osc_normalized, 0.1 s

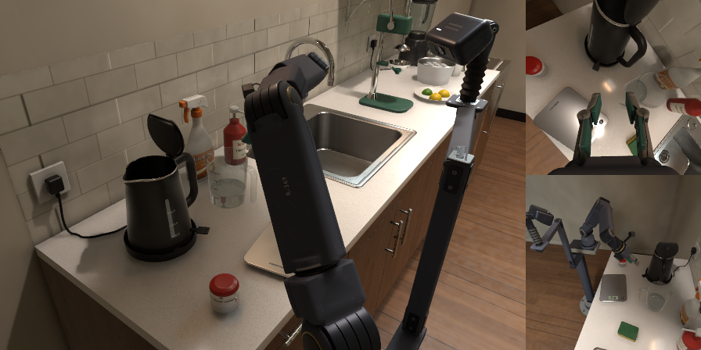R 513 -324 254, 50 28 -82, 77 -57 28, 40. Camera -22 355 684, 51 -69 -51, -80 -60 1

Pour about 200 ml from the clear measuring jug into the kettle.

[0.079, -0.101, -0.093, 0.126, 0.000, -0.072, 0.16]
